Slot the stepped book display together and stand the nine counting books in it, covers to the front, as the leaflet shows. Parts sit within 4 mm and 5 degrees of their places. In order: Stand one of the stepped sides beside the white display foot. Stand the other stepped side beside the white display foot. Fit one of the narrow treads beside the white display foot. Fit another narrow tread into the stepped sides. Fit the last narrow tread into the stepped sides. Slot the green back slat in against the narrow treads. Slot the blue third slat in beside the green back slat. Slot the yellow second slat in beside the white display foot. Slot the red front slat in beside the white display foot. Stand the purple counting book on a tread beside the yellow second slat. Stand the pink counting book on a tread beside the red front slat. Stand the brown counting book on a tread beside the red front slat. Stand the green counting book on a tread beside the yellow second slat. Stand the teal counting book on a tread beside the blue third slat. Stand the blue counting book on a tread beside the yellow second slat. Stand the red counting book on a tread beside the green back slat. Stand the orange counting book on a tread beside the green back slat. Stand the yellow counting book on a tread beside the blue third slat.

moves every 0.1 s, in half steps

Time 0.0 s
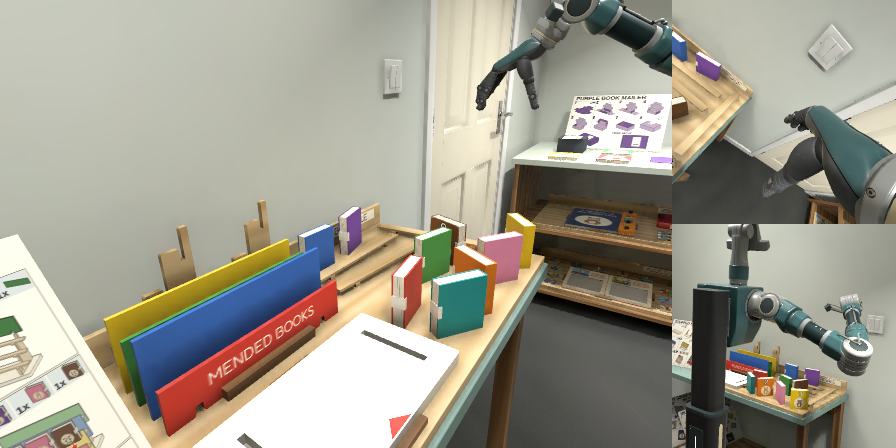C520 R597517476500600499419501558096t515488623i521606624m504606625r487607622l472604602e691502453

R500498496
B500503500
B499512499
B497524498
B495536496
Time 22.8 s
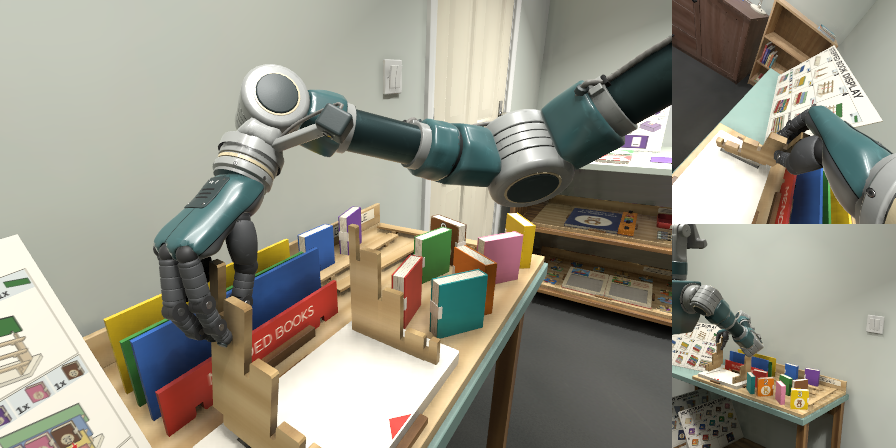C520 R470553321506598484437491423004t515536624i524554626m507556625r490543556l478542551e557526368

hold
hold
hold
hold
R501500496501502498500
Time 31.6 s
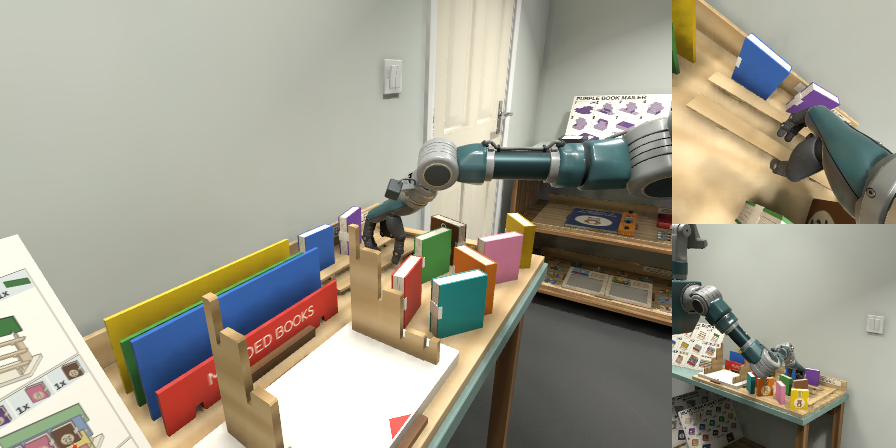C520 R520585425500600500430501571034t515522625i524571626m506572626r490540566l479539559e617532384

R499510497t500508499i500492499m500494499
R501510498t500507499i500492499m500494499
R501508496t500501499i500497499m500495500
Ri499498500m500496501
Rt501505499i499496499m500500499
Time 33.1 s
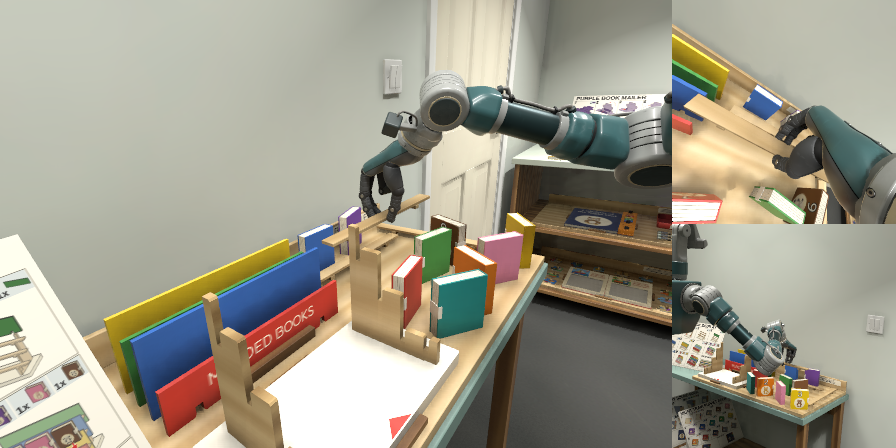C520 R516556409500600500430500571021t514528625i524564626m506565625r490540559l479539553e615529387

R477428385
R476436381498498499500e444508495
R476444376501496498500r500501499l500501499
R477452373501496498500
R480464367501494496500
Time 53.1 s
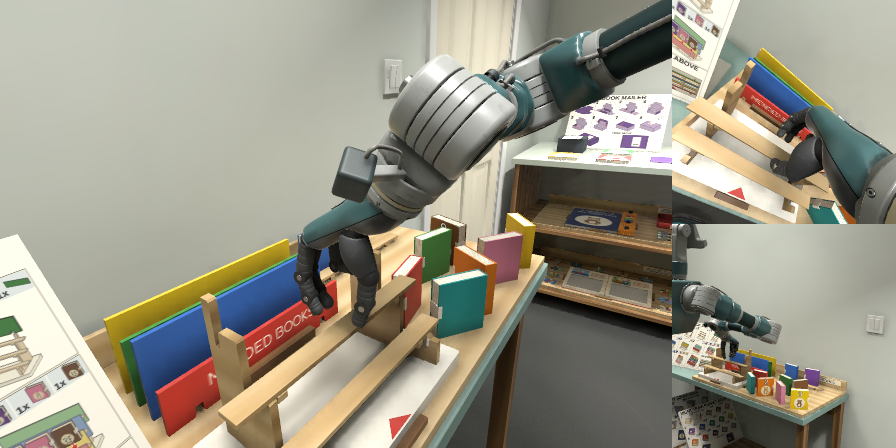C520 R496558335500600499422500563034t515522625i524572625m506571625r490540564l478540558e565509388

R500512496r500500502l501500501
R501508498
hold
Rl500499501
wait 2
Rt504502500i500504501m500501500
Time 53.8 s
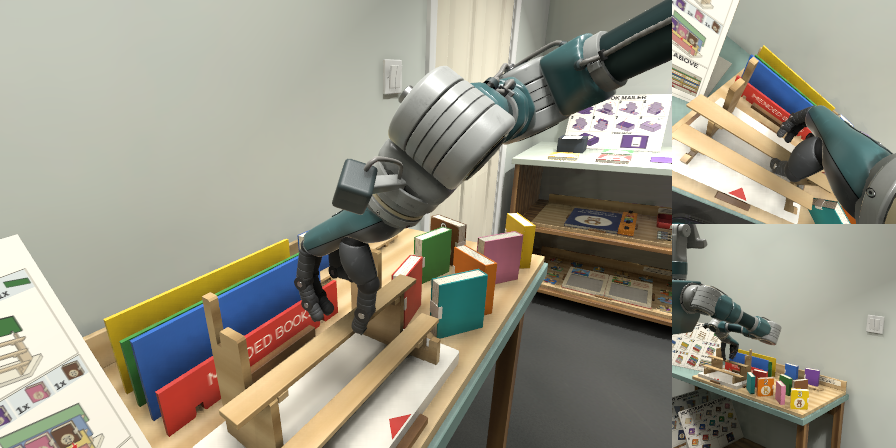C520 R496560335500600499422500563034t515522625i524572625m506571625r490540566l478539559e565510388

Rt528514498i501520500m500513503r500499505l501500501
Rt548535485i502549490m500541502r499509534l500499513
Rt548554469i502557479m499560492r494551554l493522540
Rt523563456i501547476m498562479r493596532l481563538
Rt496552461i501527480r494596499l480581513
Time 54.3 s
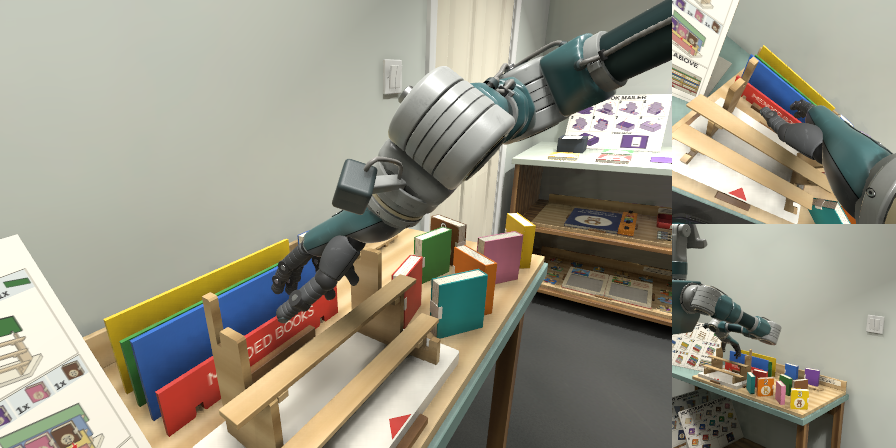C520 R496560335500600499422500563039t572582590i526635606m505638616r484607620l468575605e565510388

Rt485532475r497560477l486560492
Rt488513491i500503497m500503498l496523488
Rt496498505i501493507m500474515r500495504l500502498
Rt494488514i502485513m500420512r503446522l502481510
Rt486482518i502474519m501397472r506402499l512439506
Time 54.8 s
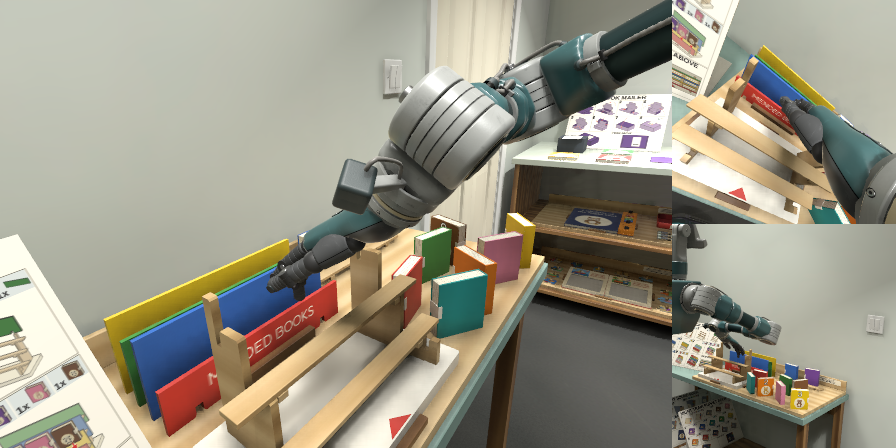C520 R496560335500600499422500563002t555596584i528631609m504595627r484613618l461606598e565510388

Rt477480514m501422444r507407457l518423474
Rt481488507m501468447r505446441l514443454
Rt488492503i500492504m500496476r502487460
Rt497497501i500495502m500500493l503499483
Rt499497500m500501495r500501494l501501495
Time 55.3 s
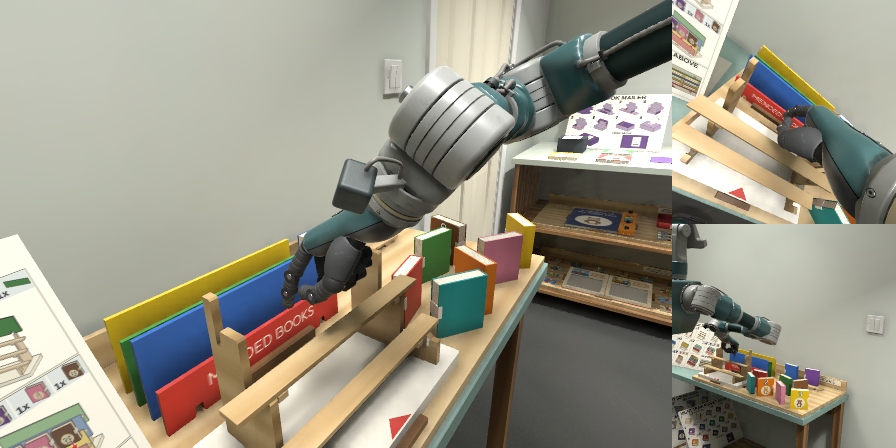C520 R496560335500600499422500563000t533580595i529611621m505539568r490537563l478537557e565510388

R502492501502504501500l500501497
R503478508502508501500e498486506
R506462524500518500500l500500499e500480511
R511452548500534500500e509482516
R521452573500546500500e520484521
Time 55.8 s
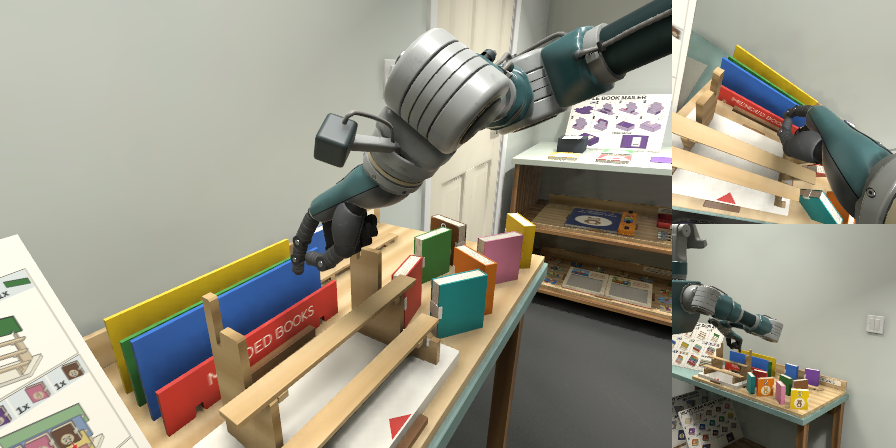C520 R498552343499600499435500576000t533578595i529610621m505540564r490538559l478538555e566507390

R527458599503552499500e534482528
R530474615503548499500e553486534
R529498621501538498500e568490535
R528522621501528498500e575492534
R526538620500518500500e578490531
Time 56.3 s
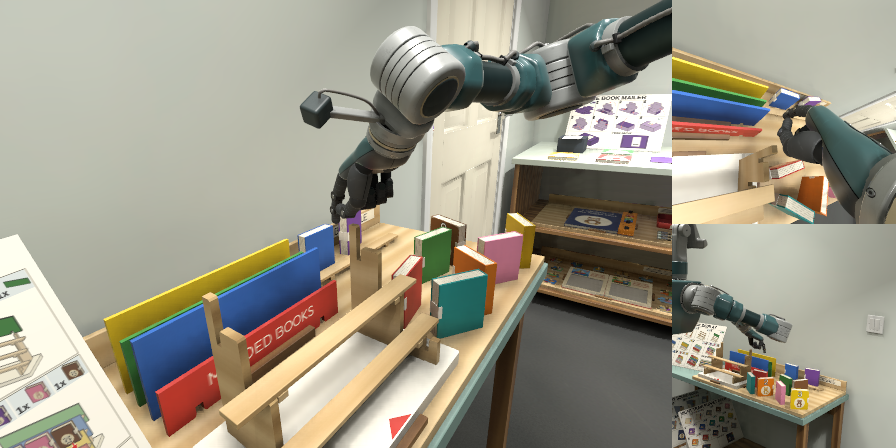C520 R506551374500600500465500594000t533578595i529610621m505540564r490538559l478537555e580504398

R525546617500512500500e576490526
R525552615501510498500
R524556613501510498500
R524556613502512501500
R526558614502514501500
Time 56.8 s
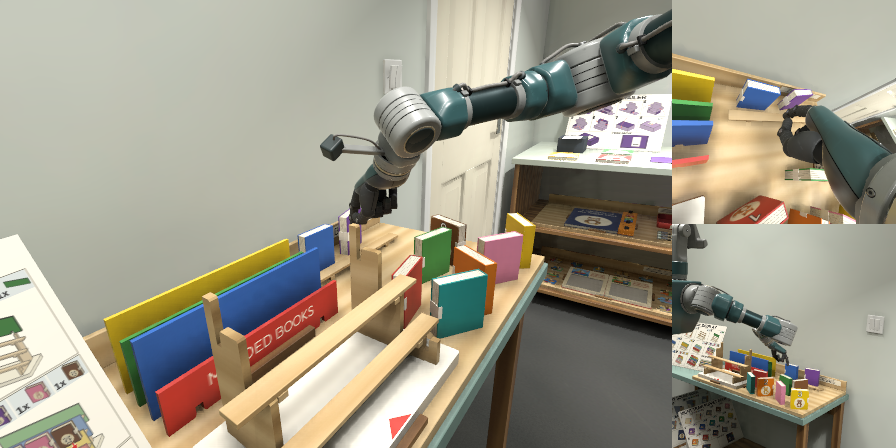C520 R512565406501600500475501597000t533578595i529610621m505540564r490538559l478537555e597503402

R524558613502516501500e527502502
R523558606502516501500e515504500
R521554594501514503500e505508498
R517550578501512503500
R513542559502510501500
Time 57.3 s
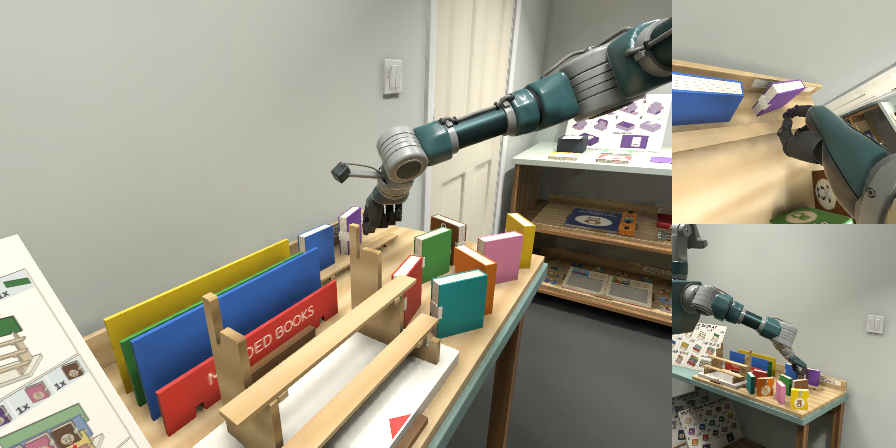C520 R518580431501600500488501599000t533578595i529610621m505540564r490538559l478537555e601505402

R507530537502508501500
R502520516
R501512503
R501506496
hold
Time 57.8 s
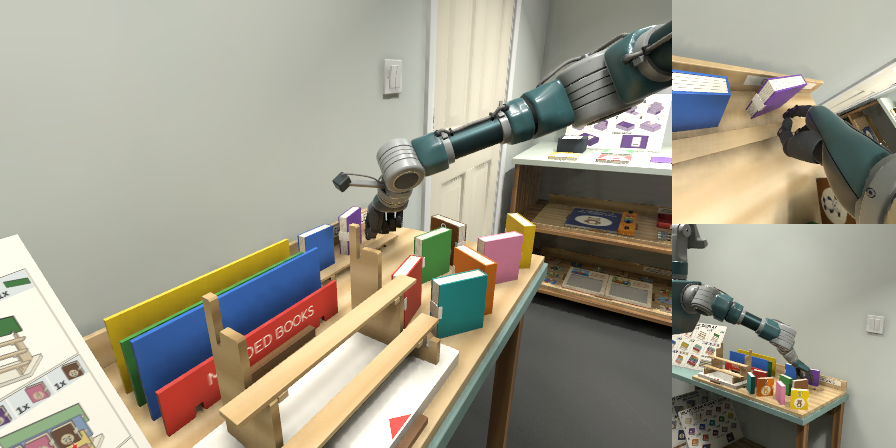C520 R519584435501600500490500600000t533578595i529610621m505540564r490538559l478537555e600507401

hold
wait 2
R499500497
R497502501
R499506502
R499508502
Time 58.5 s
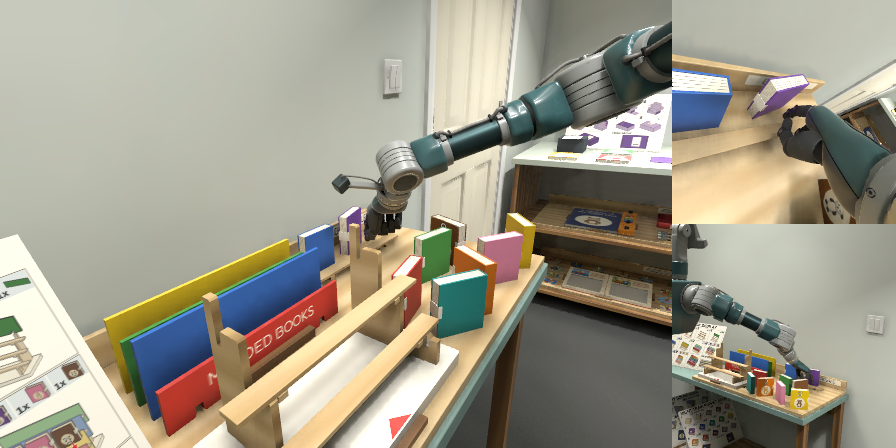C520 R518586436501600500490500600000t533578595i529610621m505540564r490538559l478537555e599507401

R502508501
R501508498
R501508496
R501510498
R501506498
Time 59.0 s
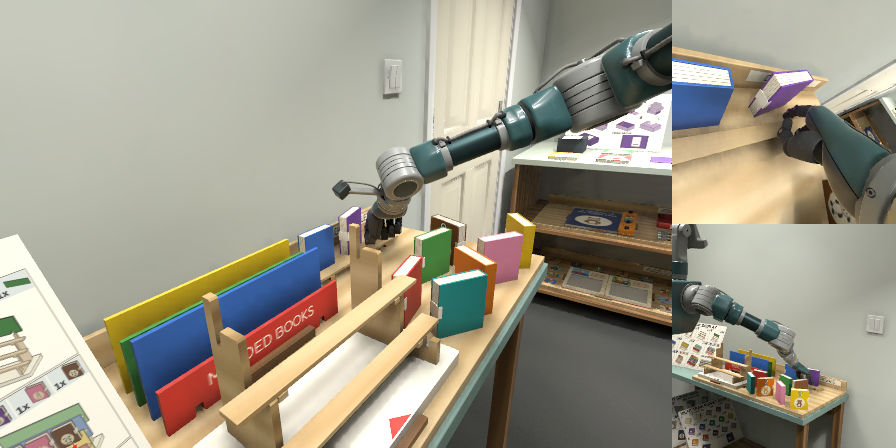C520 R518588436501600500490500600000t533578595i529610621m505540564r490538559l478537555e598509400

hold
hold
hold
R510500491498498499500
R519500484
R526500478
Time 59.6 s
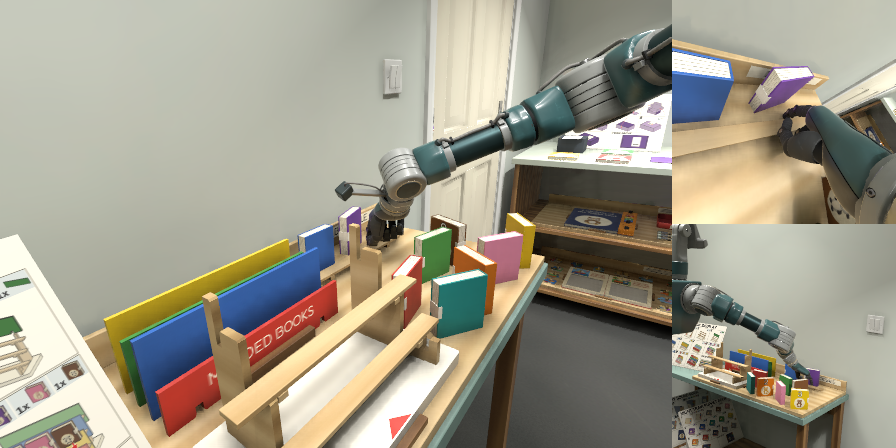C520 R520589435501600499490501599000t533578595i529610621m505540564r490538559l478537555e600509400

R525498475
R525498475e522492504
R524498473
R522500472
R520500471
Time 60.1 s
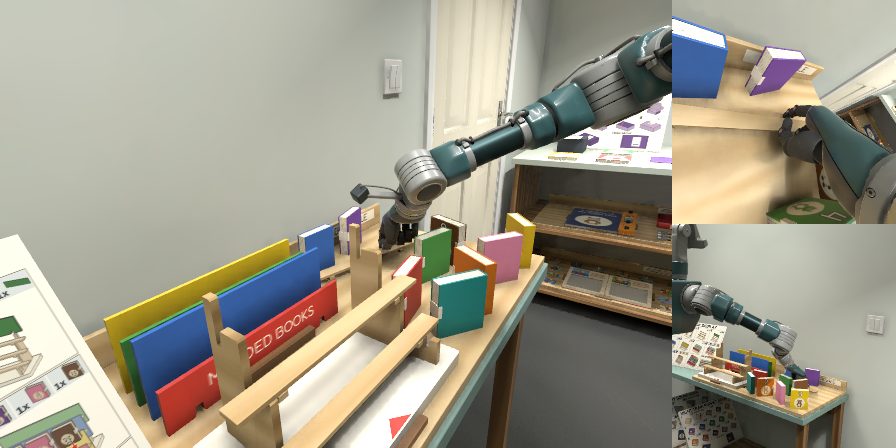C520 R526589428501600499489501599000t533578595i529610621m505540564r490538559l478537555e606508401

R516498476
R512498481
R507500488
R504498491
R501494498
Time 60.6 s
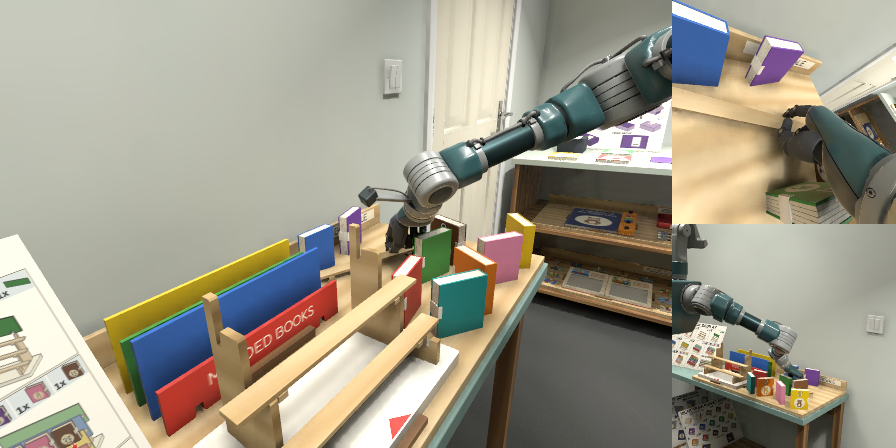C520 R529589424501600499489501599000t533578595i529610621m505540564r490538559l478537555e609508401

R497490501
R499480504
R500472500
R501478498
hold
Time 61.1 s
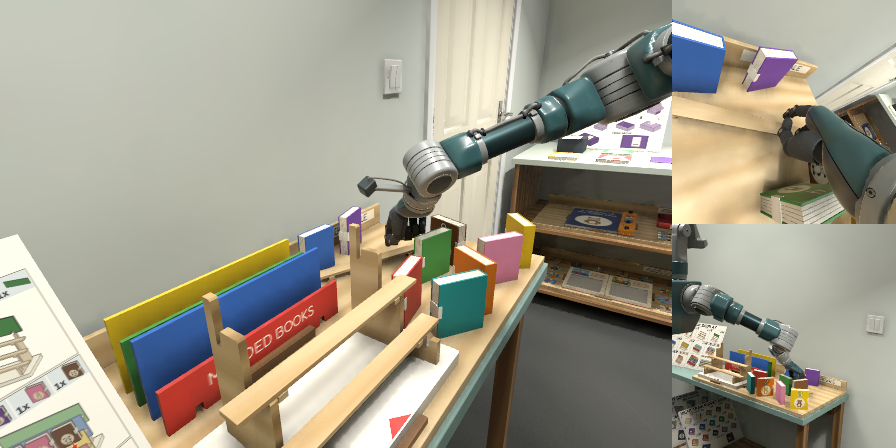C520 R529584425501600499490501599000t533578595i529610621m505540564r490538559l478537555e610506402

hold
hold
hold
R500474496
R501446496
R501422498e513468511
